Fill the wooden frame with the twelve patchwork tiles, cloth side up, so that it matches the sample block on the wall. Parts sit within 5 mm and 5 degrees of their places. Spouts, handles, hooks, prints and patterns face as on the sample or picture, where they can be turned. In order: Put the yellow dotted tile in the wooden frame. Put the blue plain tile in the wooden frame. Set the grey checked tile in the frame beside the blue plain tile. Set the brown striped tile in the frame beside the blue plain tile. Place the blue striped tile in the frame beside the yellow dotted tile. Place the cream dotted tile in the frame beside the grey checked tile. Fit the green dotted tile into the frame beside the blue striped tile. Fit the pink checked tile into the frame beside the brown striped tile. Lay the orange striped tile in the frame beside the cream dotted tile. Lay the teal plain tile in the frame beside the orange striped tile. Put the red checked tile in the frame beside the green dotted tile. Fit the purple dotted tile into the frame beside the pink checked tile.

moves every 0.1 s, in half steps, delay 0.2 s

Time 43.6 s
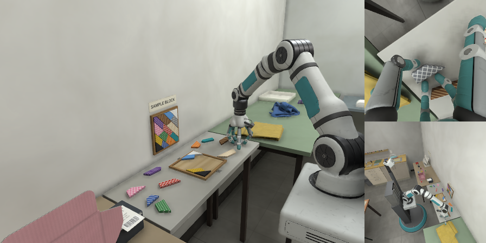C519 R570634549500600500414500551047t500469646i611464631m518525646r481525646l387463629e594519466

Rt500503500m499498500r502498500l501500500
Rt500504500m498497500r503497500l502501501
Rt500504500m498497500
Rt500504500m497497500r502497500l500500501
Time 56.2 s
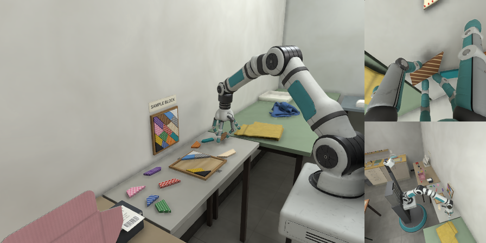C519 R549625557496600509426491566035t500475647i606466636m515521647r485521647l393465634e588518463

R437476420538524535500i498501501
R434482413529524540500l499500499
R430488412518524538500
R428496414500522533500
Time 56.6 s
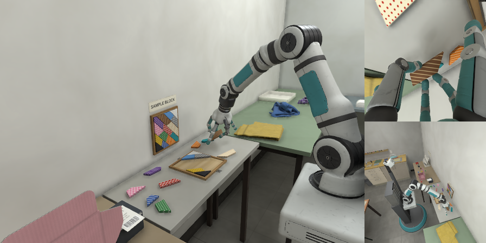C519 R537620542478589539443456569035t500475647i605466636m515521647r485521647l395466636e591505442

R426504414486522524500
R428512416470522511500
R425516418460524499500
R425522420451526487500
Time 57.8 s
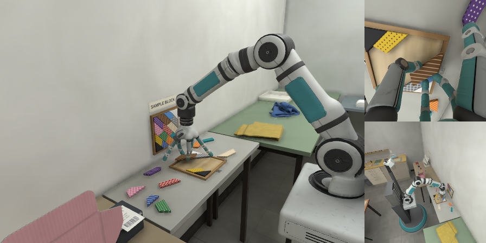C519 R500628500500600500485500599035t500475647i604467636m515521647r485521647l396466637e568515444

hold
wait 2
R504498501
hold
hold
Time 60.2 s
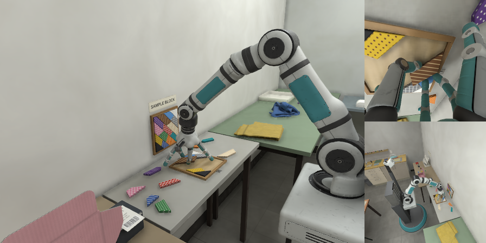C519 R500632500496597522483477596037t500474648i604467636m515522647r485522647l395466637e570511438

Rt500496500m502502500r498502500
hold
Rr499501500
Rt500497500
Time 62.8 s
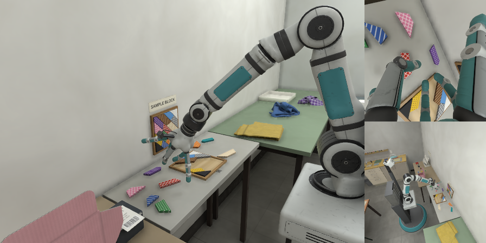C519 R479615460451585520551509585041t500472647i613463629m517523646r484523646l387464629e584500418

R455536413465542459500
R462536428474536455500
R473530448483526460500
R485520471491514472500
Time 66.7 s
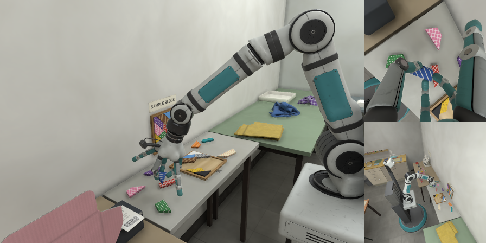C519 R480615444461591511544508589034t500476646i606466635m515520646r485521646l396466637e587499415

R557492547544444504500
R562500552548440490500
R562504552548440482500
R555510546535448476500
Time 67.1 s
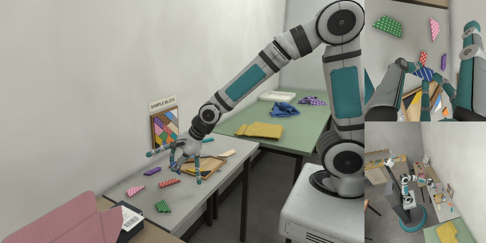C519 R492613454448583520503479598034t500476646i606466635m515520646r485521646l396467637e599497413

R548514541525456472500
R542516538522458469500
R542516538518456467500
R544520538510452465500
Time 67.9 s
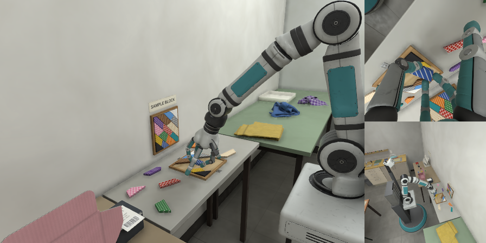C519 R513621472473595516424469557034t500476646i606466635m514521646r485521646l396467637e595498419

R531528530486462467500
R516518515488480478500
R507508505492492488500
hold
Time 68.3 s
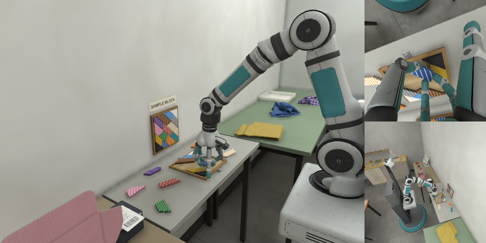C519 R521627479497600502405497530034t500476646i606466635m514521646r485521646l396467637e585502429

Rt500502499m499498499r503499499
R502498498502500500500
hold
hold
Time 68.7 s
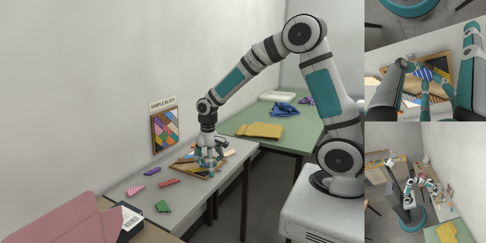C519 R522628479500600500404500528034t500476646i606466635m514521646r485521646l396467637e584502430

R500500502494500501500
R499502504488502500500
R501504504482502497500
R501504504478502496500
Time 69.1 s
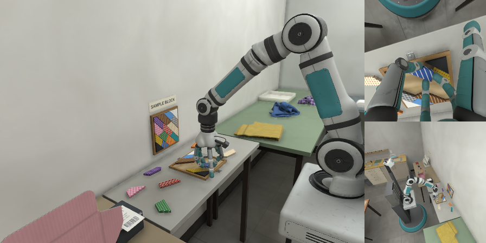C519 R521628479500600498404501528034t500476646i606466635m515521646r486521646l396467637e584503430

R502506502484502499500
R502506502490502500500
R502504500r501497499
R502504500
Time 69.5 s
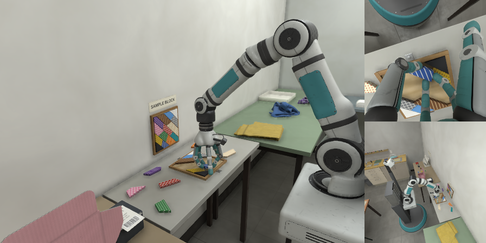C519 R521630480502599484405506529034t500476646i606466635m515521646r486521646l396467637e580506436

hold
hold
hold
Rt500501500m499499500r501499500l498499498
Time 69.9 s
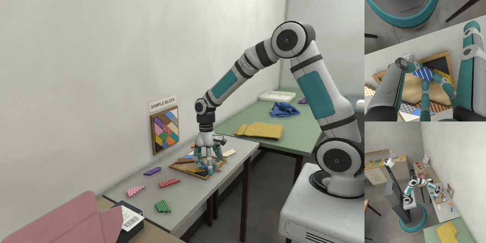C519 R521631480502599483405507529034t500476646i606466635m515520646r485521646l396467637e580506437

Rt500501500m500500501r501500500l499500500
R502498498t500499500m500501500r500501500
Rm501501500r499501500
Rt500498499m501501499
Rr499501500l501500501
Rt500498500i502499499l499499499
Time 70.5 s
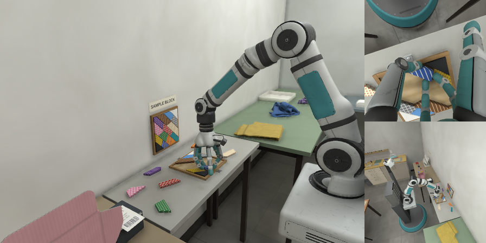C519 R521631480502599483405507529037t500475647i606466635m516521647r485522647l396467637e580506436

Ri504498496l495498496
Ri505498495l494498495
R502498498m500501501l493498494
R503498494i504499497
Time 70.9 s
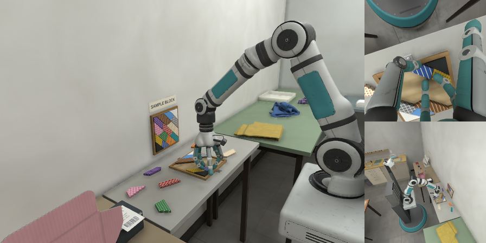C519 R521631480502599483405507529039t500473646i607465634m516522646r484523647l395466636e580506436

R502498490l496499496
R502498490
R501498492i504499496l496498496
R503492494502500500500i503499497l498499497
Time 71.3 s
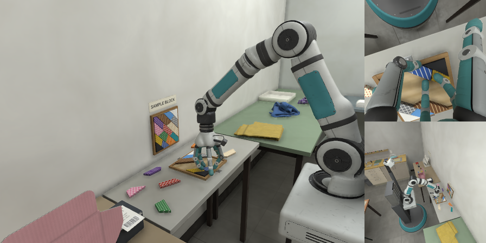C519 R522631478502599483405507529040t500473646i610464632m516523647r484523647l390465632e580506435

R502484498504500501500l496498496
R505476505513504508500
R512468510529508519500
R524466523543512530500l499500499
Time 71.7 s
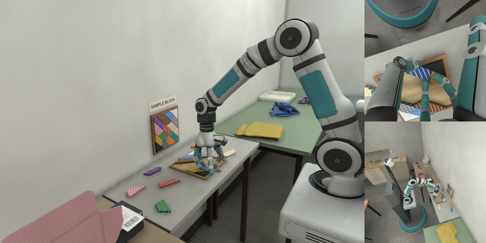C519 R522629478501599486405505530040t500473646i612464629m516523647r483523647l389464631e583504432

R538470539552520540500
R547478555547526543500
R552484564538528537500l499500499
R553492568524528525500l498499498
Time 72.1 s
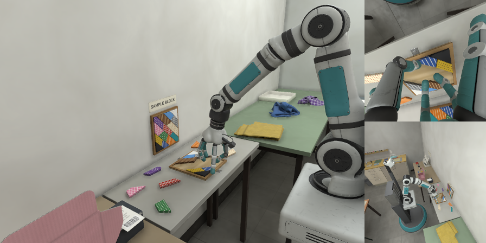C519 R527622485477595520412471538040t500473646i613464629m516523647r484523647l388464630e600497418

R551500570506528511500
R550510574489528496500
R548518575473528483500l499500499
R544522571460528475500
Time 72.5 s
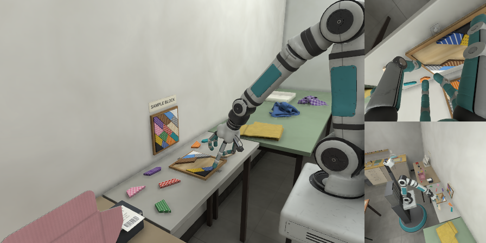C519 R538621500470588537427454550040t500473646i613464629m516523647r484523647l388463630e602497420

R541522564454526472500
R532520550458518474500
R517514529469510480500l498499498
R508508512482504489500
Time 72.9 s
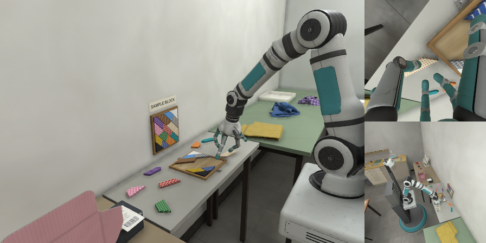C519 R548626515492599512434486573040t500473646i613464629m516523647r484523647l389464631e593503440

R504502503493502495500
Rl499500499
hold
hold
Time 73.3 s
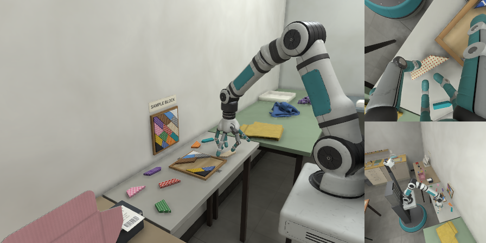C519 R550628517500600500436500577040t500473646i613464629m516523647r484523647l387463629e590506445

hold
hold
R498498498
Rl498499498
hold
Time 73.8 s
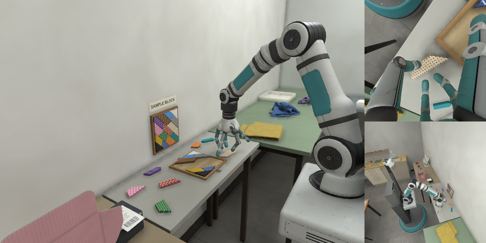C519 R549628517500600500436500576040t500473646i613464629m516523647r484523647l389464631e590506445

hold
R502504500t500496501m502502500r498502500
R502512500t500495501m503503500r497503500
R504520499t500496500
R504524499
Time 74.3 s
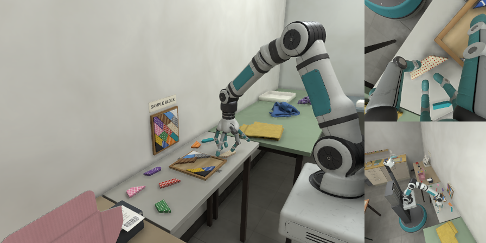C519 R549629517500600500436500576042t500471647i613464629m517524647r483524647l387463629e590507445

R502522500
R500516500
hold
R502500498
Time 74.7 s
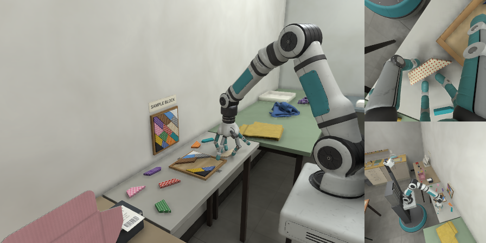C519 R549634517500600500436500576048t500468647i613464629m519526647r481526647l387463629e589508448

hold
hold
Rt500502500m498498500r502498500
Rt500505500m496495500r503496500
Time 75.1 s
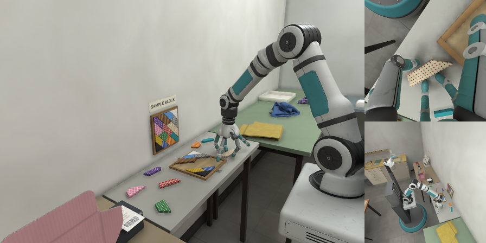C519 R550634517500600500436500576048t500468646i613464629m519526647r481526647l387463629e589508448

Rr503496500
Rt500505500m496495500r503496500
Rt500505500m496495500r503496500
Rt500505500m496495499r503496500
Rt500501500m499498499r501499500
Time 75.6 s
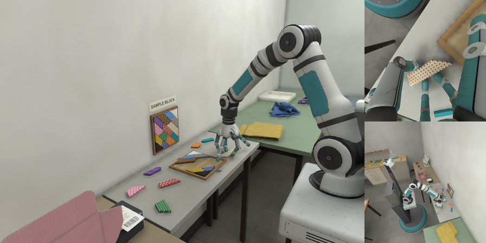C519 R550634517500600500436500576037t500473647i613464629m515521647r484522647l387463629e589508448

Rt500503498i498501502m498496498r502498498l502501502
Ri495501504l503501503
R500488498i494502505l504501503
R500476498i495502505m498497498r501498499l503501503
R500464500502498502500
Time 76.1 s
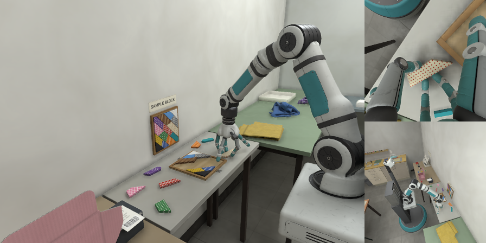C519 R550634517500600500436500576035t500474647i609465632m515520647r485521646l389464631e589508447

R500460498504494503500i497501502l504501503
R495466495508482503500i499500500l502501501
R487476492513464506500
R480480486517440505500i499500500l502501502
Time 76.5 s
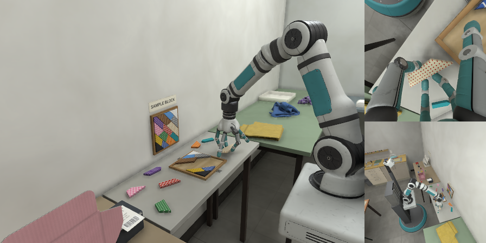C519 R549626517498600503431496572035t500474647i605466636m514520647r485520646l394465635e591505442

R475482481522422504500
R469484478524412500500
R467486478525406496500l501500500
R465490480521404494500m499497499l499499499
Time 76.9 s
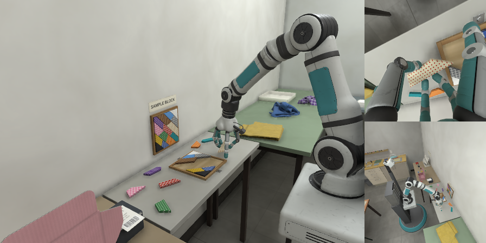C519 R543622513490598516404487523035t500474647i604466636m514520647r485520646l395466636e594501434

R465494480518404489500
R467500480515404484500r500498500l501500500
R467504480511404482500l501501501
R465510482506404479500
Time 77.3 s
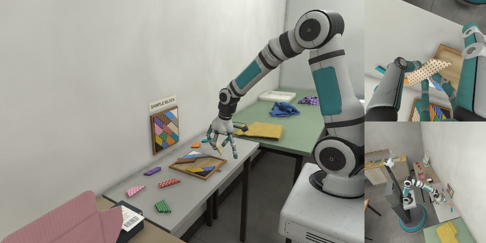C519 R535621509485597520413497450035t500474647i604466636m515520647r485520647l394465635e594500431

R465514482500404478500
R465516482496406477500
R468514484494412479500
R474514487491428482500
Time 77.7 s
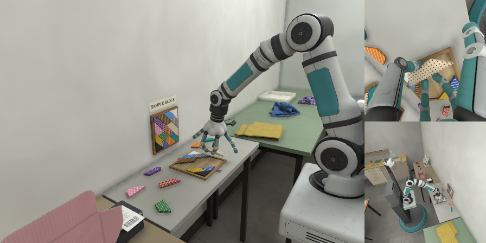C519 R527625505490599511469508405035t500474647i604466636m515520647r484520647l395466636e587503435

R481512491488446486500
R489508494492466490500
R494504497495484495500
R500502498496494497500
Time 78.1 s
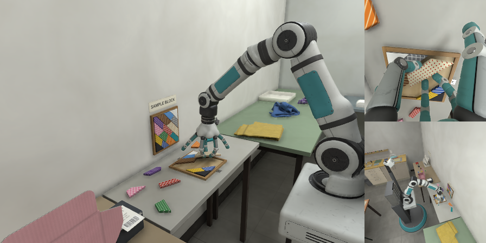C519 R522628502498600501512502401035t500474647i604466636m515520647r484520647l395466636e581507440

hold
hold
hold
hold
R502500498508500501500
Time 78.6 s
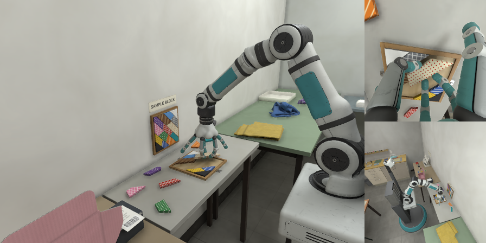C519 R522628502500600500515500401035t500474647i604466636m515520647r484520647l395466636e580508441

R503502496518500503500
R503506492523500506500
R503510492527498507500
R503510494522498504500
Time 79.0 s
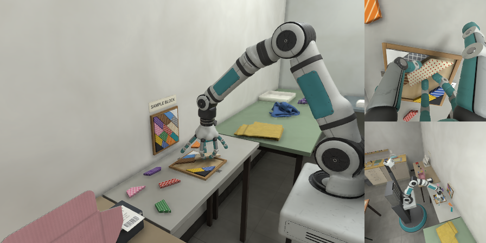C519 R522629502497599511515511402035t500474647i604466636m515520647r484520647l395466636e582506437

R501510496512500502500
R500508498m499498499r502498498
R502504498502500500500
R502500500
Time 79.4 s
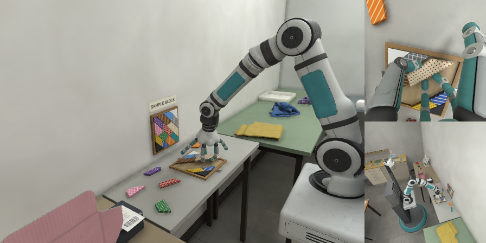C519 R522632501495598521515522404035t500474647i604466636m515520647r485520647l395466636e582505435

hold
Rr500498500
hold
Rt500503499r500499500
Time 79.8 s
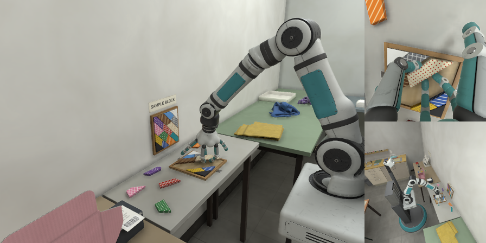C519 R522632501495597522515522404035t500474647i604466636m515520647r485520646l395466636e582505435

Rt500501500m500499500
Rt500499500m501500500r500500499
Rm501501500r500501499
Rt500499500
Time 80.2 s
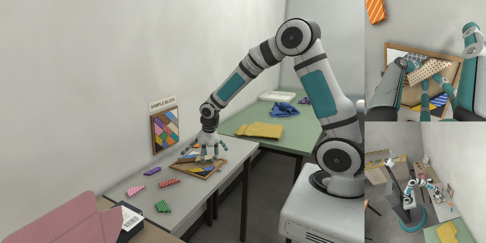C519 R522632501495597522515522404036t500473647i604466636m515520647r485521647l395466636e582505435

Rt500499500m501501500r499502500
Rm501501500
R502498502i502499499m501502500l499500499
R501498504i505498496l496498496
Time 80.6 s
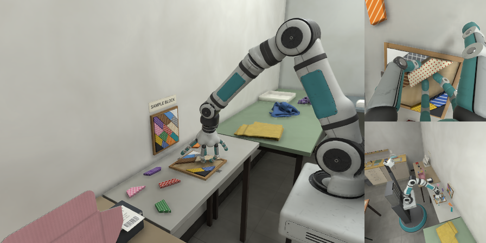C519 R522632501495597522515522404039t500472647i604466636m516521647r484522646l395466636e582505435

R499500508i506498496l494498495
R498500510i506498495l494498495
R498498510l496499496
R499496508
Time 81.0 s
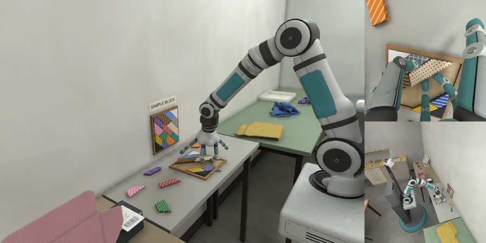C519 R522632503495597522515522404041t500471647i611464631m516523647r484523646l389464631e582505436

R501488504498500502500i504499496
R502478500494500501500i504499496m500499499
R500466498486500500500r499499501
R497458493482502501500i504499496
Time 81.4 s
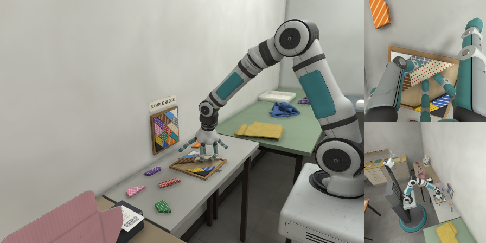C519 R521629504495598520515520403041t500471647i609464632m516524647r484523646l388464630e582505436

R492456478490506510500i504499496
R483458458500512520500
R470460432510520532500l499499500
R459464411517526544500r501500499
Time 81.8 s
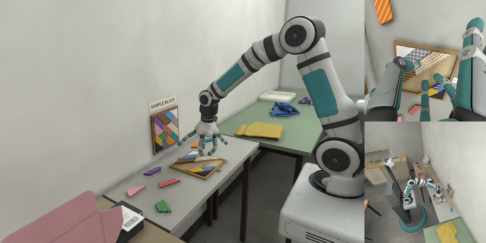C519 R519621498488598513509514401041t500471647i609465632m516523646r483523647l388464629e587502431

R453468396512528549500
R450474392503530549500
R448484391492528545500
R446492391482526535500
